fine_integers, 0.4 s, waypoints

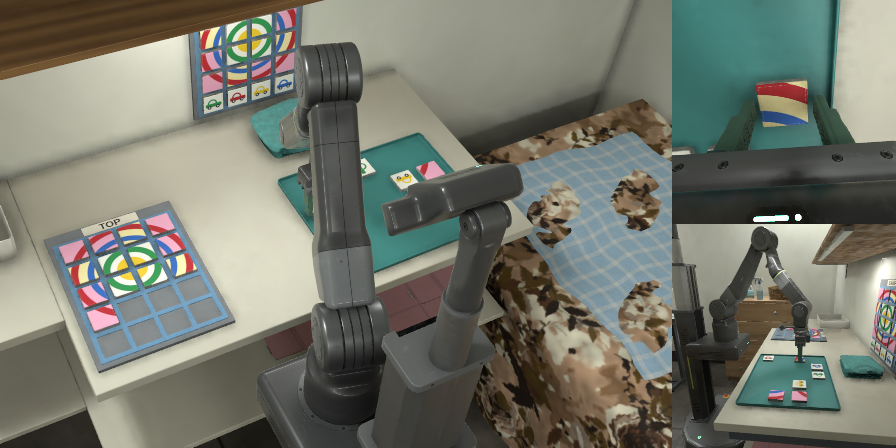R 505 -193 25, 0 0 -100, -1 100 0, 58. Base. Camera -678 526 1473, 57 -37 -74, -47 -88 7
50546,-19341,2546,196,-31402,24,5754,0,0,0

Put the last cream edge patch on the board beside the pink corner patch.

50550,-19329,2100,195,-31412,31,5453,-3,-11,0
